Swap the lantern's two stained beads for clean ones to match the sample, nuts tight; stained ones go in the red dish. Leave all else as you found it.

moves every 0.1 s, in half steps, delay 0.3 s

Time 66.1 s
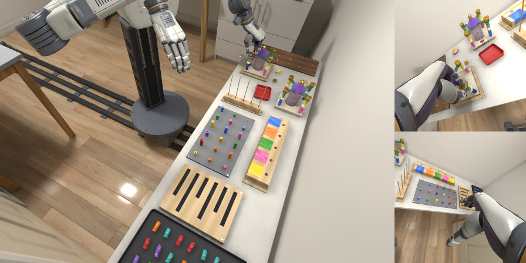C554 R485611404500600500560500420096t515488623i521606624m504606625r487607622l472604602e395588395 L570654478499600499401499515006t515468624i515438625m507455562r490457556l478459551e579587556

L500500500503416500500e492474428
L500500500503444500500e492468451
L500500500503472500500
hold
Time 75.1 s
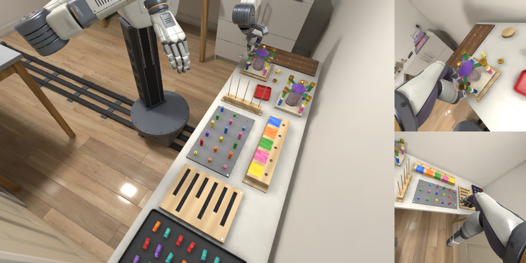C554 R485611404500600500560500420096t515488623i521606624m504606625r487607622l472604602e395588395 L570653478500600500424500435007t516469624i515437625m507455563r490457556l478459551e579582535

L500482500e497478500
L500474497500506500500e496464501
L500472490500518500500e494468499
L500480480500540500500e498480507
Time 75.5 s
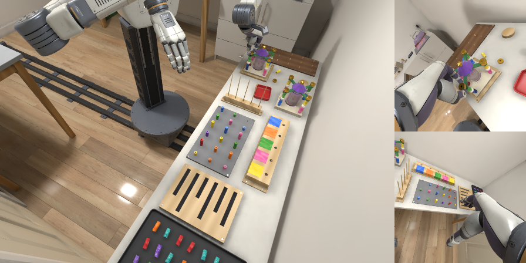C554 R485611404500600500560500420096t515488623i521606624m504606625r487607622l472604602e395588395 L570652478500600500424500435007t515469624i515437625m507455563r490457556l478459551e578580535

L502492470500562500500e500490513
L503510462500578500500e503500520
L503526455500590500500t500492498i501508498r500500501e507518528
L501546453500592500500t500491498i501510498e508528529
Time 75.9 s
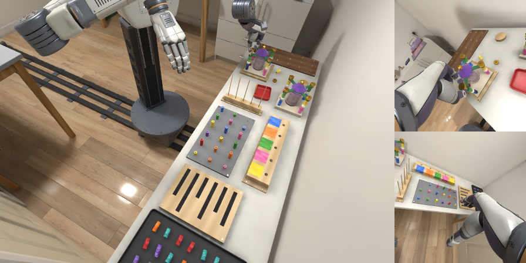C554 R485611404500600500560500420096t515488623i521606624m504606625r487607622l472604602e395588395 L570647475500600500412500452007t515469624i515437625m507455563r490457556l478459551e578575536

L501562456497590500500t501489497i502511497e506528531
L502576463497576500500t501487497i502513496r500500499e506530523
L502586470497562500500t501486496i502515495e503532508
L501584479498542501500t501484495i502516494e502538496
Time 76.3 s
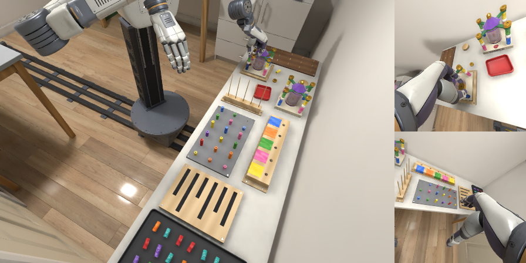C554 R485611404500600500560500420096t515488623i521606624m504606625r487607622l472604602e395588395 L570654466499600501401499513007t515468624i515437625m507455563r490457557l478459551e579579541

L499576488498524501500t502484495e502536493
L499560496500510500500e501528489
L502542499499504498500
L500526500t501489497i501510497m500499499
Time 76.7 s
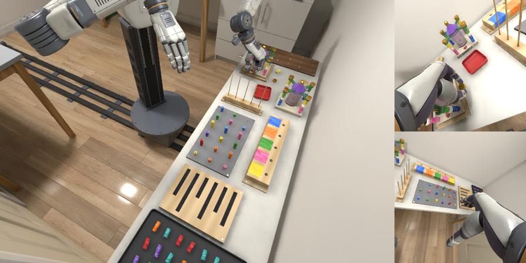C554 R485612404500600500560500420096t515488623i521606624m504606625r487607622l472604602e395588395 L571671460500600501414499551006t515468624i515438625m507455563r490457556l478459551e580586541

L500516500498500501500t501493498i501506498e501518502
L500508500m500499500
Lm500500501
L500500500t501493498
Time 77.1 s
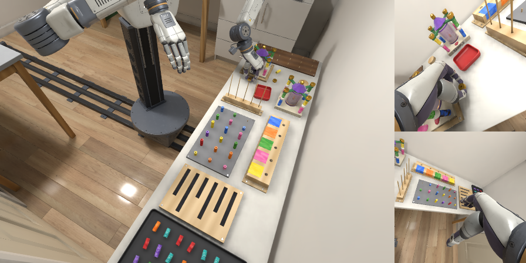C554 R485611404500600500560500420096t515488623i521606624m504606625r487607622l472604602e395588395 L571679460500600500416500554007t515468624i515438625m507455562r490457556l478459551e580590540

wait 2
Lt500497499i500504499
Lt499500500i500500501
Lt500502500i500498500
Lt500503500i500497500
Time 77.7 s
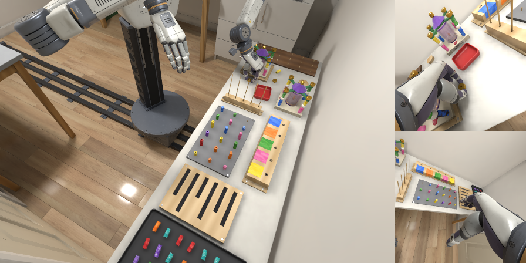C554 R485611404500600500560500420096t515488623i521606624m504606625r487607622l472604602e395588395 L571680460500600500416500554008t515469624i515437625m507455563r490457556l478459551e580591540

hold
Lt500503500i500499500m500500501r500500501l500500501
Li500499500m500501505r500500503
Lm500500505r500501503l501502505
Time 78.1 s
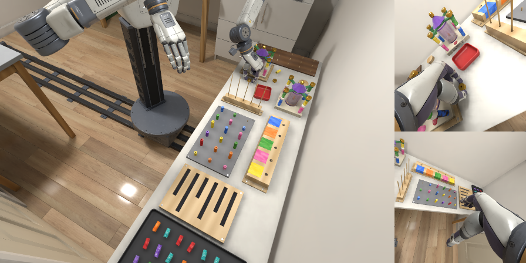C554 R485611404500600500560500420096t515488623i521606624m504606625r487607622l472604602e395588395 L571680460500600500416500554013t515472624i515434625m507455563r490457556l478459551e580591540

L500498500i500499500m500501506r500502506l500501503
L500496500m500499504r500501504l501503504
L500488500m500500502r500500504l501502503
L500476500m500500502r500500502l501501503
L500464500500504500500r500500502
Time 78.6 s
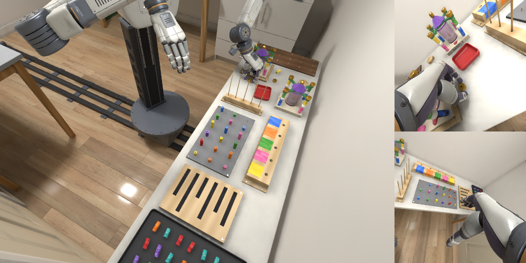C554 R485611404500600500560500420096t515488623i521606624m504606625r487607622l472604602e395588395 L571680460500600500416500554014t515473624i515433625m507456569r490459561l478460555e580591540

L503452500500508500500m499500502r500500502
L504442502500522500500l500499501
L508432504500542500500m500500502r500501501
L511434504500560500500r500501501e495464572
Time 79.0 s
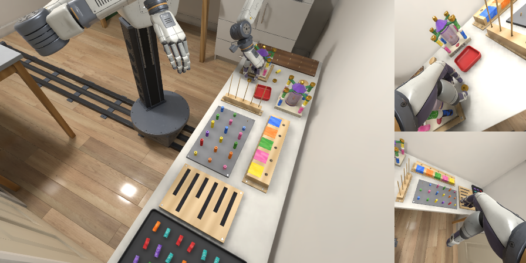C554 R485611404500600500560500420096t515488623i521606624m504606625r487607622l472604602e395588395 L571674460499600500417500555014t515474624i515432625m507456572r490459564l479462558e580588544

L515444506500570500500l500500501e491468570
L515456506500574500500m500501501e491478563
L515468506500570500500e491484547
L514476505500564500500
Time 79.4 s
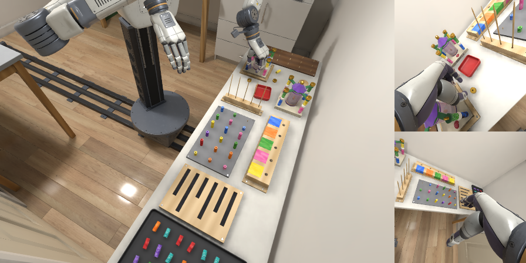C554 R485611404500600500560500420096t515488623i521606624m504606625r487607622l472604602e395588395 L572661461500600500439500579014t515474624i515432625m506456574r490460566l479461559e579581557

L512482503500560500500
L512484503500558500500e500518513
L512486506500560500500e502528509
L511488507500562500500
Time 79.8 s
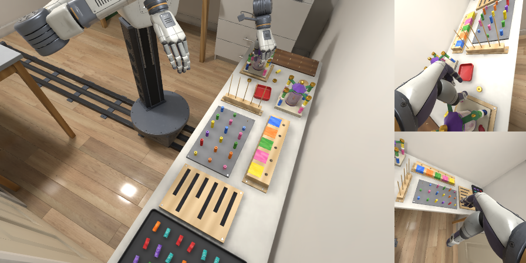C554 R485611404500600500560500420096t515488623i521606624m504606625r487607622l472604602e395588395 L575654462500600501483499599014t515474624i515432625m506457574r490460566l479461560e577578564

L511486504498568501500
L511486504498576501500
L514488505500584500500
L516490505500590500500e508508435
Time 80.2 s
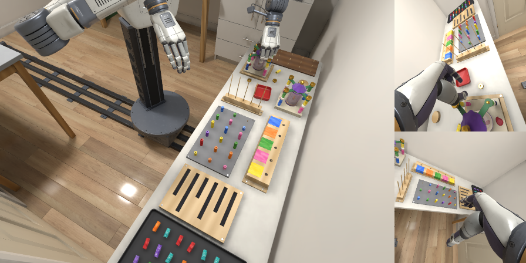C554 R485611404500600500560500420096t515488623i521606624m504606625r487607622l472604602e395588395 L578651463500600501525499597014t515474624i515432625m506457574r490460566l479461560e578583563

L518490506500596500500e505504422
L518492506500598500500e501500413
L518494506500598500500e498502403
L519496505500600500500e490504406
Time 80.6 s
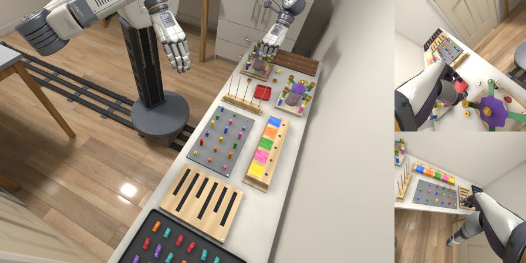C554 R485611404500600500560500420096t515488623i521606624m504606625r487607622l472604602e395588395 L581648464500600500577500564014t515474624i515432625m506457574r490460566l479461560e580585551

L519498508500600497500e487500409
L519502508500598497500e483498420
L521502507500598497500e482496425
L519508508503592498500e482496438
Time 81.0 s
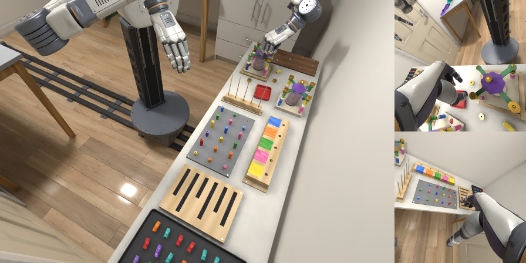C554 R485612404500600500560500420096t515488623i521606624m504606625r487607622l472604602e395588395 L585647466499600499600501499014t515474624i515432625m506457574r490460566l479461560e579586532

L516514508503580498500
L512522506502558496500
L507526502500534497500
L506526501500516497500
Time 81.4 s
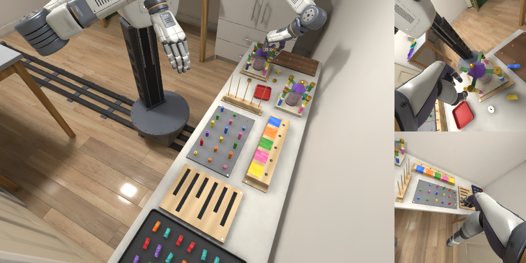C554 R485611404500600500560500420096t515488623i521606624m504606625r487607622l472604602e395588395 L588648467499600499578501437014t515474624i515432625m506457574r490460566l479461560e575586520

L503522500
L500514500500500500500
L500506500
hold
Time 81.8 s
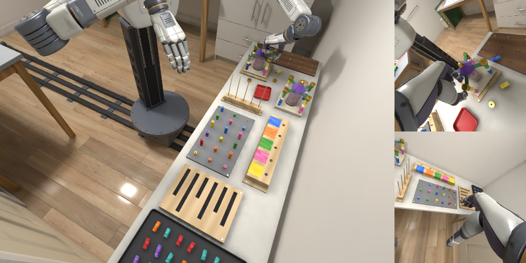C554 R485611404500600500560500420096t515488623i521606624m504606625r487607622l472604602e395588395 L590653468500600500561500421014t515474624i515432625m506457574r490460566l479461560e575588518

hold
Lt501496500i500504500
hold
Lt500496500i500504500
Lt500496500i500505500
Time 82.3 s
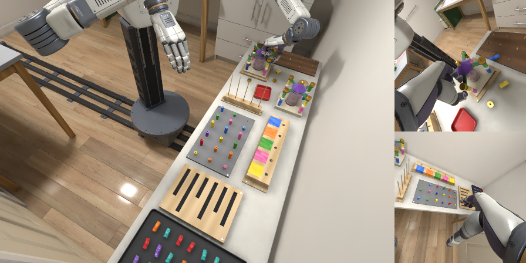C554 R485611404500600500560500420096t515488623i521606624m504606625r487607622l472604602e395588395 L590654468500600500562500421014t515474624i515432625m506457574r490460566l479461560e575588518

Li499500500
Lt501496499i501505499m500500499r500500499l500500499
Lt501490497i502512496m500500497r500500497l500500497
L501500502500496500500t502484495i503517494l501500497
L501500502500478500500m500500497r500500497
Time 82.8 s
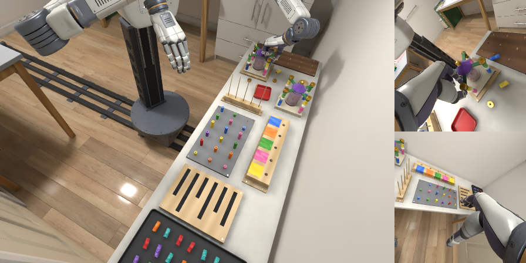C554 R485611404500600500560500420096t515488623i521606624m504606625r487607622l472604602e395588395 L590654468500600500562500421007t515469624i515436626m506457574r490460566l479461559e575588518

L503500500500452500500t502484495i503517495m500500497r500500497l501499497e504502512
L503500500500422500500i502516495m500500497
L501500502500398500500t503484495m500500497r500500497
L500500500500388500500t504484495m500500497r500500497l500500498e522506580
L500500500500384500500
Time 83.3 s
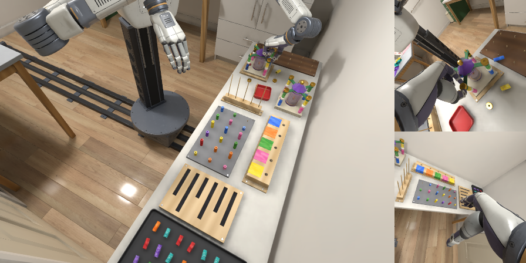C554 R485611404500600500560500420096t515488623i521606624m504606625r487607622l472604602e395587395 L590654468500600500578500438006t514468624i516438625m507457570r491460562l479460555e576589521

Re501498502 L500500500498384501500t505484495m500500497r499499497l500500498e515494607
Re502510499 L500500500498384501500
L500500500499386498500
L500500500499386498500m500499498r500499499l500499499
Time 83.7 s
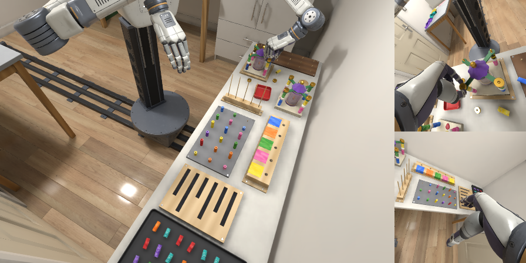C554 R485611404500600500560500420096t515488623i521606624m504606625r487607622l472604602e395587395 L590654468500600501599500513006t514468624i515438625m507456567r491460559l479460553e580590539

L498500501497396500500
L498500501497406500500e487480574
L498500501498414501500m500499499r500498499l500499499
L498500501500424500500
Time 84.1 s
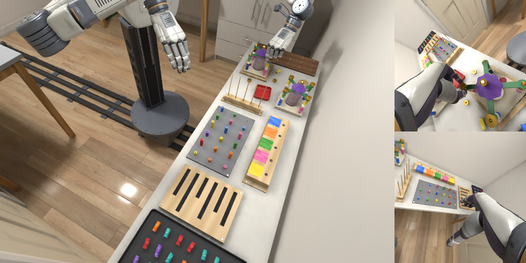C554 R485611404500600500560500420096t515488623i521606624m504606625r487607622l472604602e395588395 L590654468500600501558499581006t515468624i515438625m507456564r490459557l478459552e579587561

L497500500500432500500
L497500500499434498500
L497500500500434500500
L497500500500434500500
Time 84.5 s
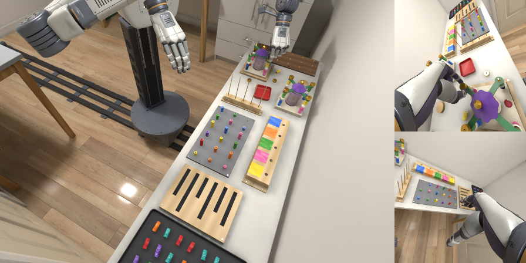C554 R485611404500600500560500420096t515488623i521606624m504606625r487607622l472604602e396589395 L590654468500600501503499600007t515468624i515438625m507455563r490457556l478458551e577583569

L499500498500432500500
L500500500500426500500
L500500500502414499500
L499500498502404499500
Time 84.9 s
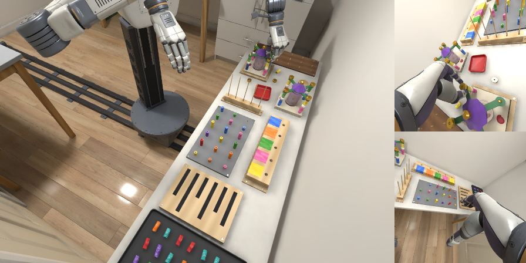C554 R485611404500600500560500420096t515488623i521606624m504606625r487607622l472604602e396589395 L590654468500600500458500591007t515468624i515438625m507455563r490457556l478458551e577582569

L499500498502396499500
L499500498502390499500e508488397
L500500497502386499500
L502500499503384500500
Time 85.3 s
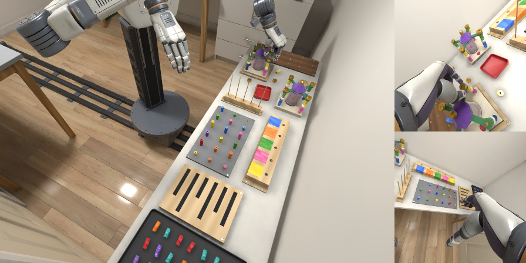C554 R485611404500600500560500420096t515488623i521606624m504606625r487607622l472604602e396589395 L590654468499600500412500548007t515468624i515438625m507455563r490457556l478458551e579582558

L502500499503384500500e492506395
L499500498503388500500
L499500498503406500500
L500500500501432502500
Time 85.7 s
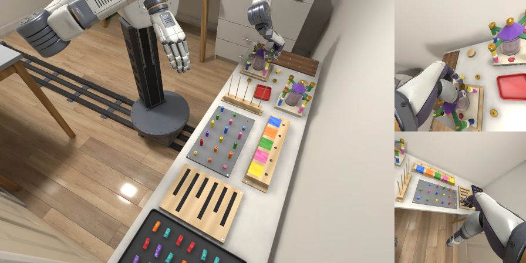C554 R485611404500600500560500420096t515488623i521606624m504606625r487607622l472604602e396589395 L590654468500600499405499469007t515469624i515438625m507455563r490457556l478458551e579582537

L500500500501462502500
hold
hold
Li502515495e498490494
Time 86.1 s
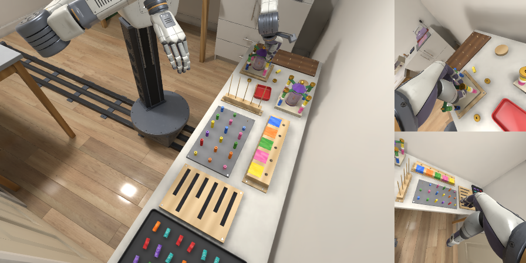C554 R485611404500600500560500420096t515488623i521606624m504606625r487607622l472604602e396589395 L590654468500600499438499421007t514469624i515438625m507455563r490457556l478458551e577585527

L499500498501506502500t502492498i501507498
L499500498501516502500t500501500i500499500
L500500500500532500500t500503500i500498500
L500498500500552500500t500505500i500497500
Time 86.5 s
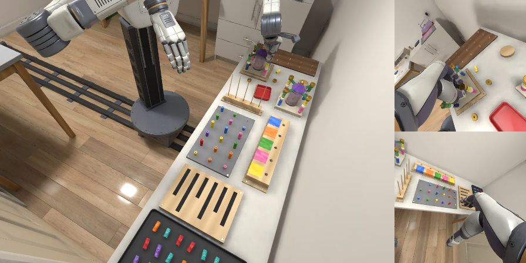C554 R485611404500600500560500420096t515488623i521606624m504606625r487607622l472604602e396589395 L590654468500600500440500420007t514469624i515438625m507455563r490457556l478458551e577583526

L500498500500578500500t500504500i500497500
L500498500500600500500e511488575
L500498503500610500500t501501500m500501505r500502504l500502504
L500498503500612500500i500499500m500502507r500501504l500501503e504494603
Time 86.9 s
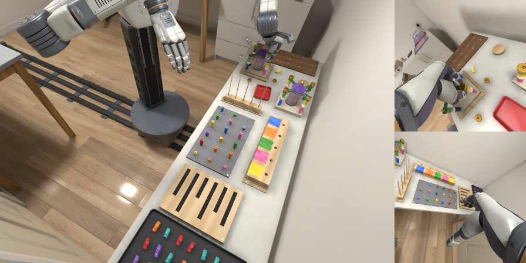C554 R485612404500600500560500420096t515488623i521606624m504606625r487607622l472604602e396589395 L590654468500600500420500440012t514472624i515435626m507455563r490457556l478458551e578582533

L498498501500614500500m500502507r500502507l501502506
L500498500498612501500m499499504r500500504
L500498500498604501500m499499504r500500504l500500503e489510590
L501498502497598500500m500500502r500500502l500500502
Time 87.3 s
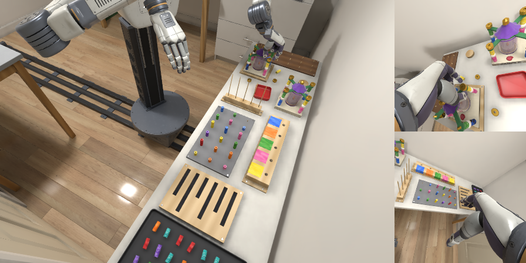C554 R485612404500600500560500420096t515488623i521606624m504606625r487607622l472604602e396589395 L590654468500600501401500515014t515474624i515432626m507456568r490458559l478460554e579581553

L500500500498588501500m500501503r500500502
L503500500498578501500m500500502
L503500500498572501500r500501501l501500501
L503500500500568500500r500501501
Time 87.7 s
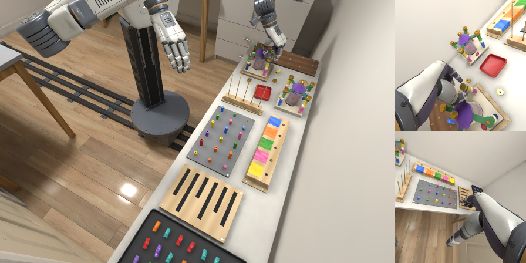C554 R485611404500600500560500420096t515488623i521606624m504606625r487607622l472604602e396589395 L590653468500600501443499582014t515474624i515432626m506457572r490459564l478461558e577583568

L503500500500568500500
L502500499499568498500
L500500500500570500500
L500500500498578501500
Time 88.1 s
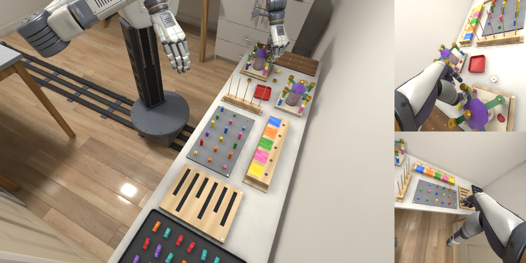C554 R485611404500600500560500420096t515488623i521606624m504606625r487607622l472604602e396589395 L590653468500600501484499599014t515474624i515432626m506456574r490460566l479461559e577584570

L499500498498588501500
L499500498500596500500e513510426
L499500498500606500500
L499500498500612500500e506506394
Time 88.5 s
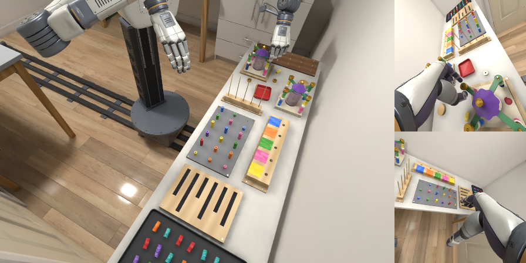C554 R485611404500600500560500420096t515488623i521606624m504606625r487607622l472604602e396589395 L590653468500600500536500593014t515474624i515432626m506456574r490460566l479461559e578588563

L499502498500614500500
L500502497500612500500
L500504500500614500500e485504390
L501504502502614499500
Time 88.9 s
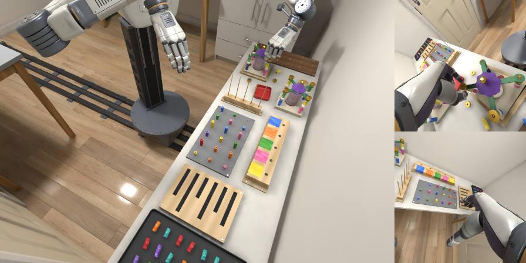C554 R485612404500600500560500420096t515488623i521606624m504606625r487607622l472604602e396589395 L590653468500600500590500543014t515474624i515432626m506456574r490460566l479461559e580589543

L501502502500616497500e479492418
L500502500502604496500
L503500500502584496500
L503502500502554499500
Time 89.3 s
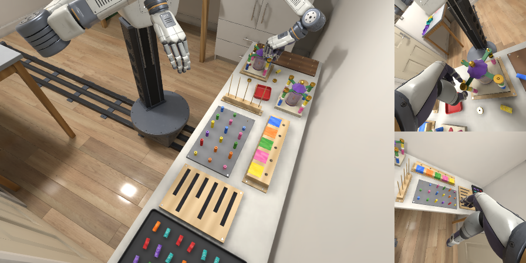C554 R485611404500600500560500420096t515488623i521606624m504606625r487607622l472604602e396588395 L590654468499600499593501464014t515474624i515432626m506456574r490460566l479461559e577590523

L501502502502526499500e495492491
hold
hold
hold
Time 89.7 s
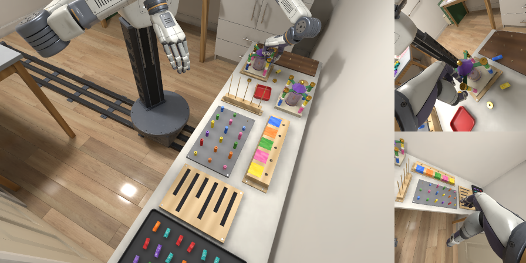C554 R485611404500600500560500420096t515488623i521606624m504606625r487607622l472604602e396589395 L590654468499600500563500422014t515474624i515432626m506456574r490460566l479461559e575589518

Lt500496500i500506500
hold
Lt500496500i500506500
Lt500496500i500502499
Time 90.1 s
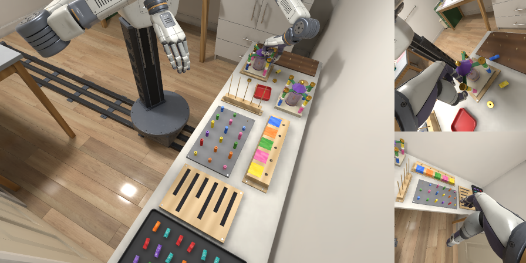C554 R485611404500600500560500420096t515488623i521606624m504606625r487607622l472604602e396589395 L590654468500600500562500421013t515473624i515433626m506456574r490460566l479461559e575588518

hold
Lt501496499i501508498
Lt501490497i502514496m500500497r500500497l500500498
Lt502484495i503520494
L502500499500488500500i503518494m500500497r500500497l500500497
L502500499500466500500i503518494m500500497r500500497
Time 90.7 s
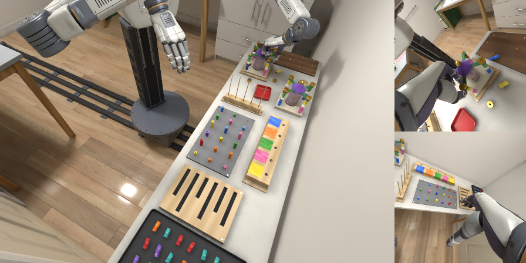C554 R485611404500600500560500420096t515488623i521606624m504606625r487607622l472604602e396589395 L590654468500600500562500421007t515469624i515438625m506456573r490460565l479461559e575588518

L502500499500436500500t502484495m500500497l501499498
L502500499500408500500m500500497r500500497l501499498e516506546
L502500499498392501500
Re498498501 L500500500498384501500m500500497r500500497l500500498e522500590
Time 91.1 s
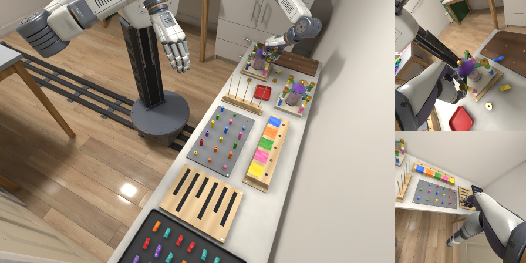C554 R485611404500600500560500420096t515488623i521606624m504606625r487607622l472604602e396589395 L590654468500600500578500438006t515469624i515439626m506456569r490460561l479460556e576590520

L501500502500384500500
L503500500500384500500m500500497r499499498l500500498
L502500499497382500500e504492619
L501500502497382500500m500500497l500499499
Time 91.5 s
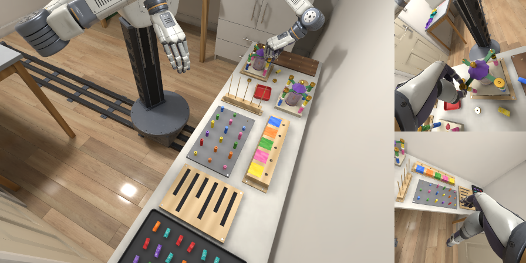C554 R485612404500600500560500420096t515488623i521606624m504606625r487607622l472604602e395588395 L590654468500600501599500512006t515469624i515439626m506456566r491460558l479460553e579590536

L501500502498390501500m500499498r500499499l500499499
L501500502498402501500e487478581
L501500502499408498500
L501500502499416498500r500498499
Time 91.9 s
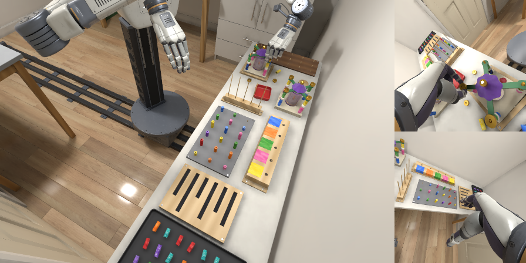C554 R485611404500600500560500420096t515488623i521606624m504606625r487607622l472604602e395588395 L590654468500600501559499581006t515469624i515439626m507455563r490459557l478459552e579589559

L501500502498428501500
L498500501498434501500
L498500501500434500500e497502515
L498500501500432500500
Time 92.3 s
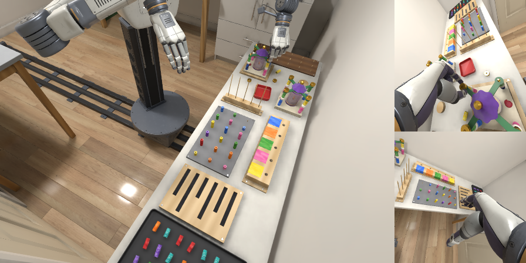C554 R485611404500600500560500420096t515488623i521606624m504606625r487607622l472604602e395588395 L590654468500600501503499600007t515469624i515439626m507455563r490457556l478458551e577584569

L500500500500430500500
L500500500500428500500
L500500500500418500500
L500500500500406500500
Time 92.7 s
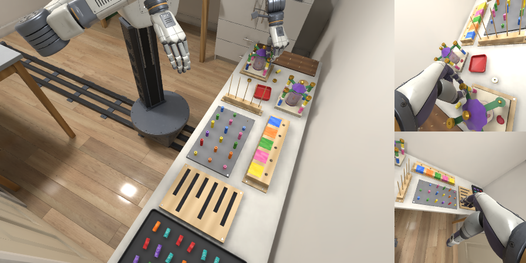C554 R485611404500600500560500420096t515488623i521606624m504606625r487607622l472604602e395588395 L590654468500600500457500590007t514469624i515439626m507455563r490457556l478458551e577585570

L499500498502394499500
L499500498502386499500
L500500500500386500500e506494394
L500500500501384502500
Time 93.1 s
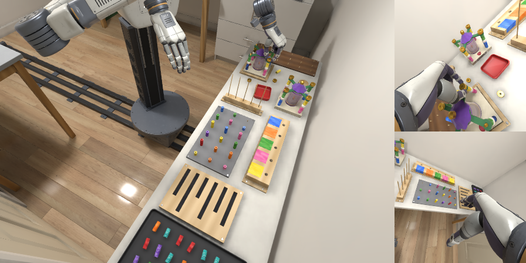C554 R485611404500600500560500420096t515488623i521606624m504606625r487607622l472604602e395588395 L590654468500600500411500545007t515469624i515439626m507455563r490457556l478458551e579585560

L500500500503384500500e493500391
L499500498503386500500
L499500498501400502500
L499500498501422502500e488498446
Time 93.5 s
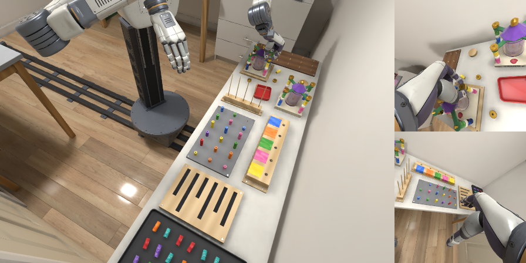C554 R485611404500600500560500420096t515488623i521606624m504606625r487607622l472604602e395588395 L590654468501600499410500456007t514469624i515439626m507455563r490457556l478458551e579585539

L499500498501454502500
L499500498501482502500
hold
hold
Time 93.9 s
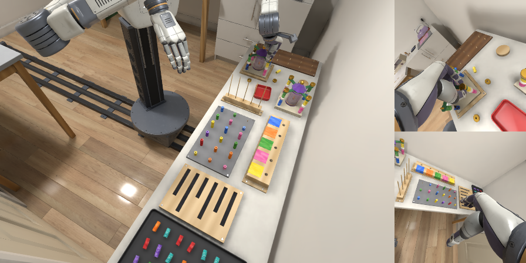C554 R485612404500600500560500420096t515488623i521606624m504606625r487607622l472604602e396588395 L590654468501600500439500421007t514469624i515439626m507455563r490457556l478458551e577585527

L499500498501506502500t503490497i502510497e499490498
L499500498500514500500t500498500i500502500
L499500498500532500500t500502500i500498500
L500500500498552501500t499504500i499497500
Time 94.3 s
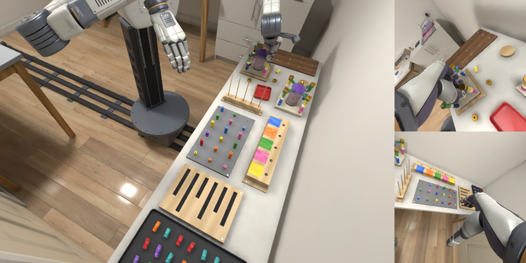C554 R485611404500600500560500420096t515488623i521606624m504606625r487607622l472604602e395588395 L590654468500600500439500421007t514469624i516439626m507455563r490457556l478458551e577585526

L500498500498578501500t500506500i500495499m500500502r500501501l500501501
L501496502500600500500t501504500i500495499m500499504r500501502l500501504e511486575
L500496503500610500500i500497499m500501504r500502506l500501503
L498498501500612500500t501500500m500502507r500501504l501501506e505496600
